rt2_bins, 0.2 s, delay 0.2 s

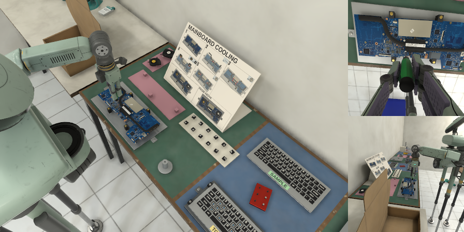R 503 217 151, 0 0 -100, 9 -100 0, 20. Base. Camera 227 -493 974, 38 45 -81, 76 -65 0

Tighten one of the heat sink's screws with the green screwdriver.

0 128 128 128 128 128 216 255 128 128 128
